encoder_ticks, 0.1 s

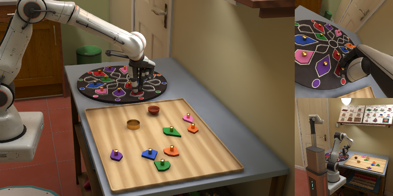R joints -12 19 100 28 57 -101, 604 246 45, 1 0 -100, 31 95 1, 6, tips 21 51 176, 34 80 178, 9 78 178, -14 61 80, -31 60 72. Torso joints 359. Base. Camera 508 -1400 789, 8 90 -43, 100 -8 2
1911,2269,3180,2372,2702,894,6,21,51,176,34,80,178,9,78,178,-14,61,80,-31,60,72,359,0,0,2048

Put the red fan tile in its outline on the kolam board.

1911,2270,3181,2373,2701,892,13,21,46,176,34,85,178,9,84,178,-14,61,80,-31,59,73,359,0,0,2048
